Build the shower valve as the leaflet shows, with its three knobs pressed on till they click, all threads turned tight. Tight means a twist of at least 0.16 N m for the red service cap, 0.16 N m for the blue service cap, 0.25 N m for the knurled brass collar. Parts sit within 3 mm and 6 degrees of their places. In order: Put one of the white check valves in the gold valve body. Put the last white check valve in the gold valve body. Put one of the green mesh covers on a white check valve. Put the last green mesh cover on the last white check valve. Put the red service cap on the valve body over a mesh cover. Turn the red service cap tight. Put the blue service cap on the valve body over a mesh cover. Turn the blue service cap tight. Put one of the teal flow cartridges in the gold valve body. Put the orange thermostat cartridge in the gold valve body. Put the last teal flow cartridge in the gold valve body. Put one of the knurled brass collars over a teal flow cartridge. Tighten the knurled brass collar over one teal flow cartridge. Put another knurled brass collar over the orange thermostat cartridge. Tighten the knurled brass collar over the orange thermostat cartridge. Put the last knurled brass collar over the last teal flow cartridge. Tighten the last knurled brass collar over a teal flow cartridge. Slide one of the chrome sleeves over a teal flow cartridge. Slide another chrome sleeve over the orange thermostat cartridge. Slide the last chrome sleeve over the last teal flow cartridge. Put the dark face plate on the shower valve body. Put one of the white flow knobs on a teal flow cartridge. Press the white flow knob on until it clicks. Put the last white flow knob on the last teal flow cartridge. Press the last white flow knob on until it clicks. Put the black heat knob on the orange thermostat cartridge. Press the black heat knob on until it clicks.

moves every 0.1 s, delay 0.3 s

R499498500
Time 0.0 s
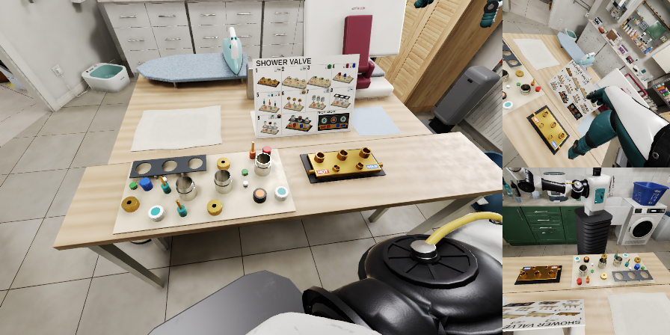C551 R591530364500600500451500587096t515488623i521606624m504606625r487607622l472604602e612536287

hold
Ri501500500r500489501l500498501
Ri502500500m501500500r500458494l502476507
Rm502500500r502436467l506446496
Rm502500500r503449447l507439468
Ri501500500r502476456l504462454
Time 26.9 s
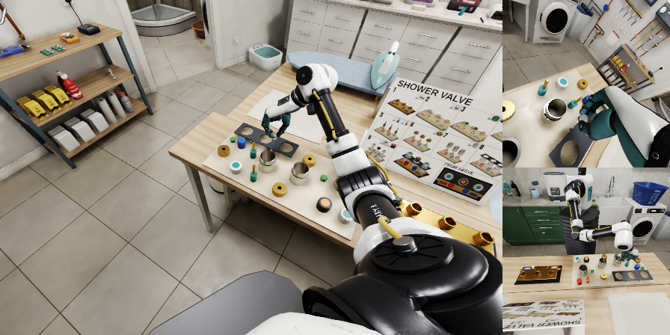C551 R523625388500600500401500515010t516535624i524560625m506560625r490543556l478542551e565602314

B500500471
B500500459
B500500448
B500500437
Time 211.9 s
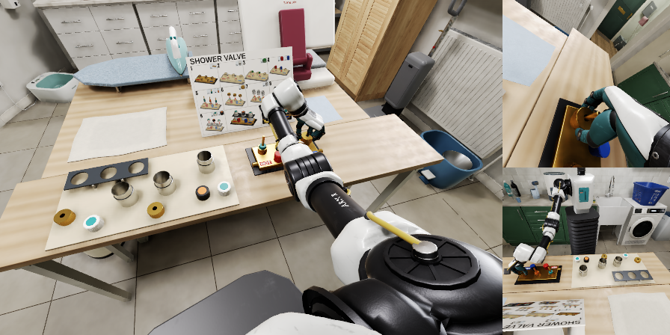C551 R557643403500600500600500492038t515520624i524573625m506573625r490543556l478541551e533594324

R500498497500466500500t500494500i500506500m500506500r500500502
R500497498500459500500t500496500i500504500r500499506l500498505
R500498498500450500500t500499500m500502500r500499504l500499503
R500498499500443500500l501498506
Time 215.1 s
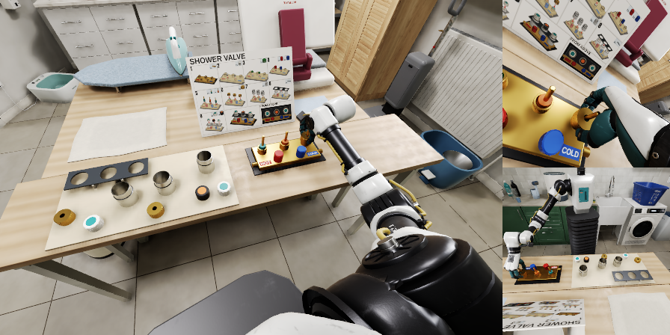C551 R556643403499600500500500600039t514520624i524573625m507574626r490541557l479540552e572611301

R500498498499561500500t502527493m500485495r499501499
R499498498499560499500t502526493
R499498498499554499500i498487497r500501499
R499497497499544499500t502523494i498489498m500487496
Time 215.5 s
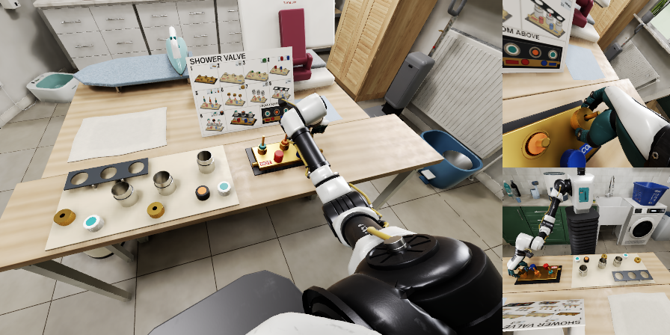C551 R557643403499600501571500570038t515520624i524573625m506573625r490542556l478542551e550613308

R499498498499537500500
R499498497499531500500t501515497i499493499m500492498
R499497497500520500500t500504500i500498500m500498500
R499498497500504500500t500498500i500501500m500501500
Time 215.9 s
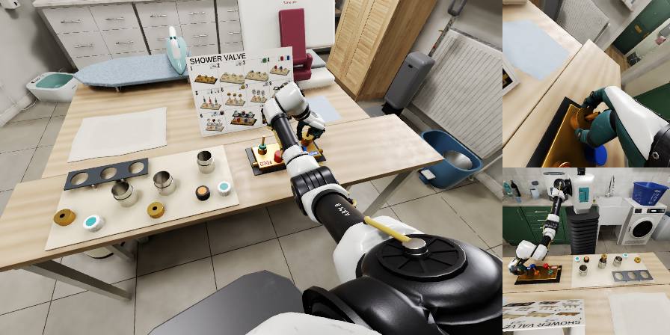C551 R557643403500600500599500511038t515520624i524573625m506573625r490543556l478542551e536600320

R499498498500486500500t500496500i500503500m500503500
R499498498500473500500t500494499i500506499m500506499r500499501l500500501
R500498498500467500500t500494500i499506500m500506499r500497503l501497503
R500498498500460500500t500497500r500498506l501498505
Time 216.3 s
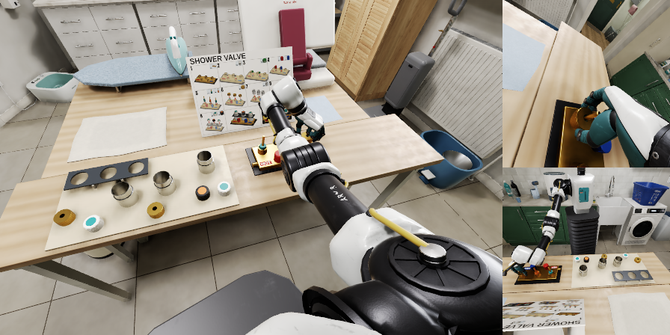C551 R557643403500600500600500490042t515518624i525575626m506575626r490543556l478542551e533596323

R500499499500450501500i499501500m500501500l500499503
R500498499500442501500r500500503l500500505
R500498499500441500500r500500502
R500498498501440500500r500500502l501499504
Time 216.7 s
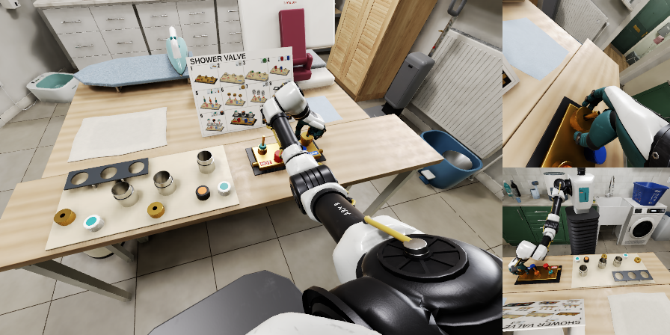C551 R557643403500600500593500537054t515513624i524581626m506581625r490540560l479539554e544610312

R499498499501441501500r500500502l500500502
R499497499500442501500r500500502
R499497499500444501500r500500502l500500501
R500497499500448501500r500500502
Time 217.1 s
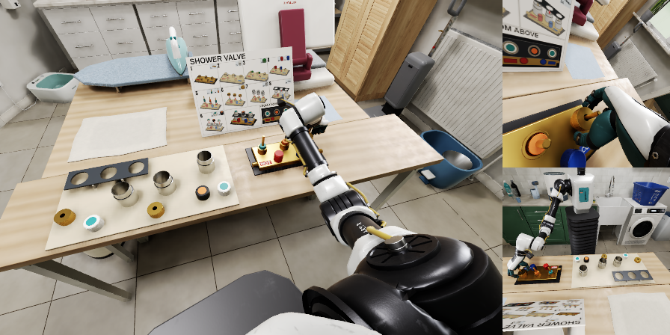C551 R557643403501600500539500592053t515513624i524580625m506581625r490540563l479539559e566613302

R500497499500452501500
R500497500500455501500t500504500i500497500m500497500
R501498500500456501500t500505500i500495500m500495500
R501498500500456501500t500505500m500495500
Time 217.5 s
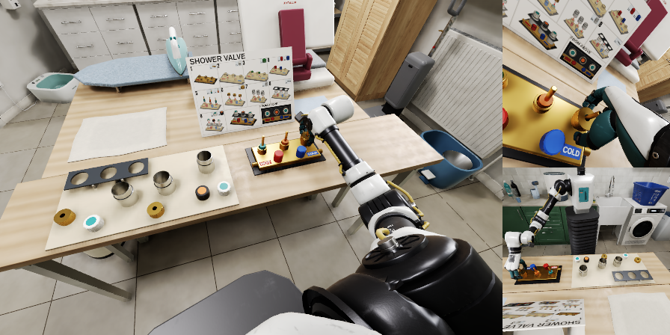C551 R556643403501600500468501595053t515513624i524580625m506581625r490540565l478539560e580604303

R500498499500460501500t500504500i500495500m500495500
R498497499500473501500t500504500i500500501m500495500
R499497498500492500500t500501500i500499500m500499500
R500497498500516499500t500515497i499494498m500495498r500500499l501500498
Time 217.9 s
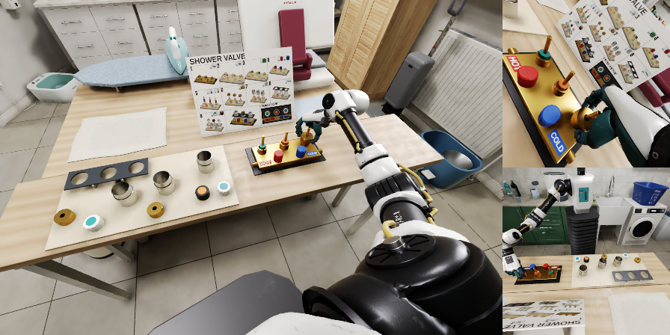C551 R557643403501600500421501561044t515517624i524576625m506576625r490540566l478539560e576597312

R501498498500533499500t501528493i499487497m500489496r500500497
R500498498501543500500t503535489i498484496m499485495l501501497
R499497498501545500500r500500497
R498497499501546500500t504534489i498481496m499482494r500500497l501500497
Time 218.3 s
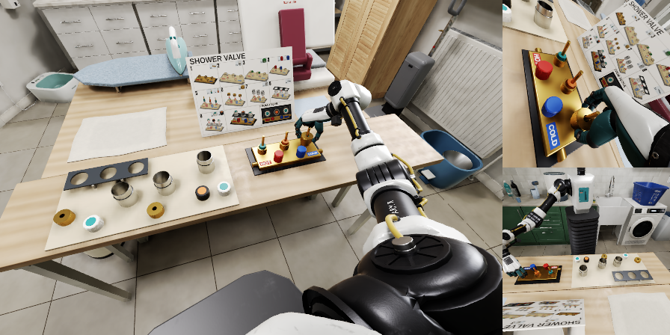C551 R557643403501600499420501559040t515519624i524574625m506574625r490540565l479539559e578598309

R498497499500548500500l500500498
R499497499501551500500t504533489i498482496r500500497l500500498
R499498499500555500500t504530491i498485496m500485495r500500497l500500498
R499498499500557500500t503525493i498488497m500488496l500501498
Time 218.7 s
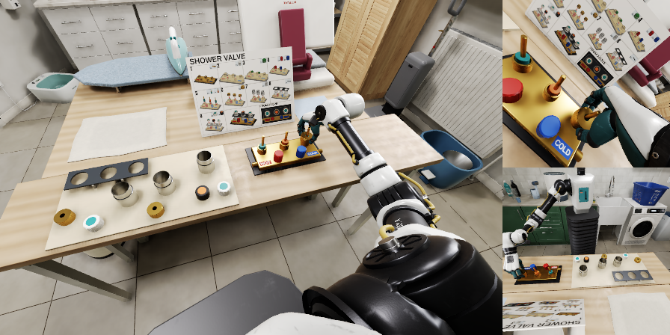C551 R556643403500600500466501594038t515521624i524573625m505573625r490540561l479539556e579606302

R499498499500560500500t503521495i498489498m500490497r500501497l500501498
R500498498500560499500t502518496i499491498m501491498l500501498
R500498498499561499500
R499498498499560499500t502517496r500501499l500501499
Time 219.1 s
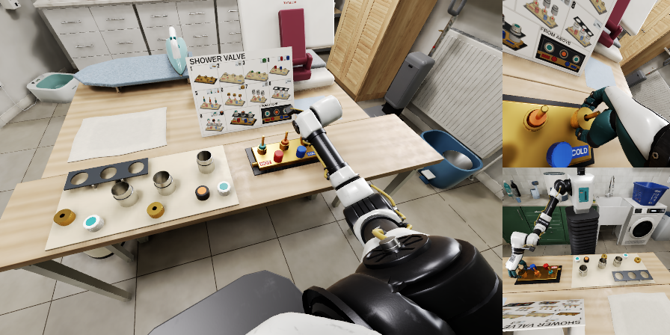C551 R557643403499600500537500593038t515520624i524573625m506573625r490540558l479540553e562614304

R499498498499555499500t502520495i498490498m499490497l500501499
R499497498500546499500t503525493i498487497m499487496r499502499
R499497498500539500500t503529492i498485497m499485495
R499497498500531500500t502521495i499489498m500490497r500501500
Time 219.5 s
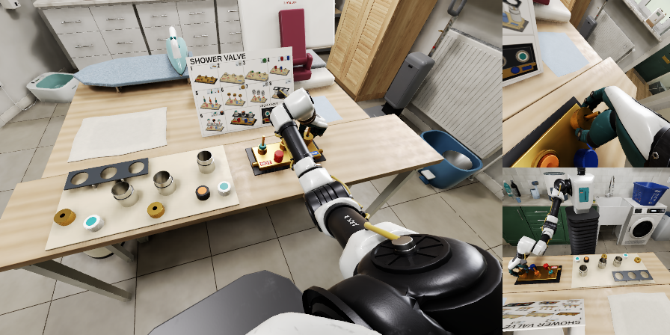C551 R557643403500600500592500539039t515520624i524573625m507574625r490541556l478541551e541607315

R499497498500519500500t500505500i500498500m500498500r501499500
R499498498500504500500t500498500i500502500m500502500
R500498498500487500500t500496500i500504500m500504500r500499500
R500498497500474500500t500493500i500506500m500506500r500499501l500499501
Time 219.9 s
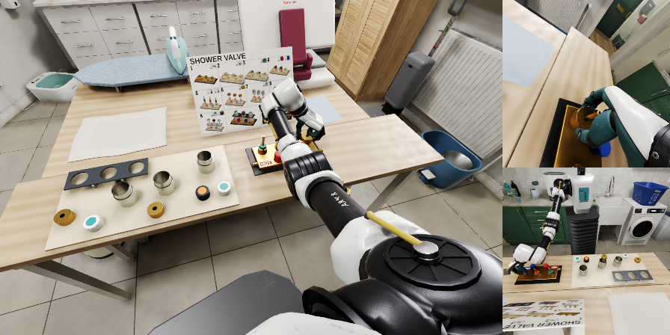C551 R557643403500600500600500491039t515520624i524573625m506574625r490543556l478542551e532594324

R500498497500467500500i499505500m500505500r500499502
R500498498500459500500t500497500i499503500m500503500r500499506l501498505
R500498499500450500500r499499504l501499504
R500498499500444500500l501498504
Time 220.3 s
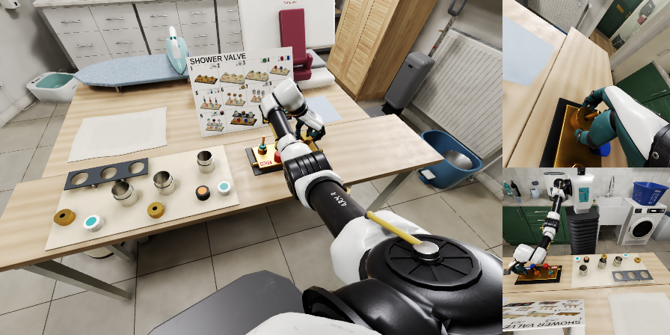C551 R557643403500600500599500510049t515515624i524579625m506579626r491541556l478541551e538604318

R500498499500442500500m500499500r499501504l501498503
R500498499500442501500r500501504l501499503
R500498499500441501500l500500502
R499497499500443501500r500500502
